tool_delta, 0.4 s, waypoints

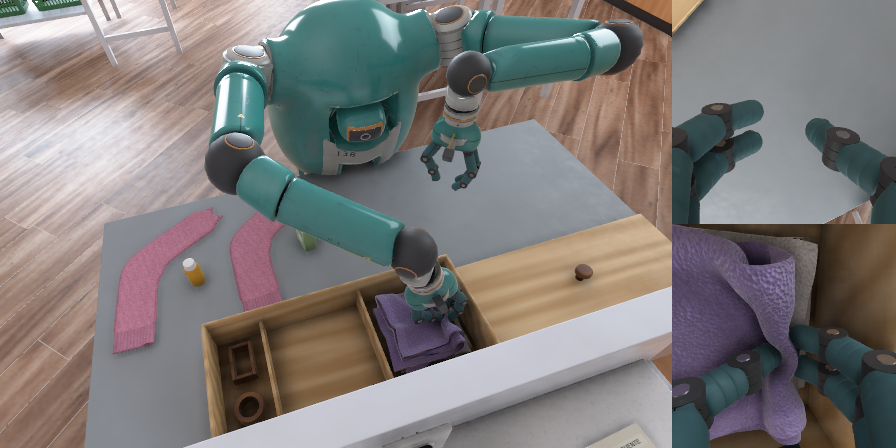R 163 709 385, 33 94 9, 88 -34 33, 4, tips 0 -10 144, 12 11 146, -12 12 147. L 202 607 644, 0 100 0, -90 0 43, 28, tips 0 23 145, 12 -21 146, -12 -22 147. Base. Camera 767, -4 75 65, 100 5 0

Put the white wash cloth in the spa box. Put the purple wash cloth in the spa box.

R500501496499500500516t500489502i500509500m500509500 L501500499499500500494t500495499i500503499m500504499
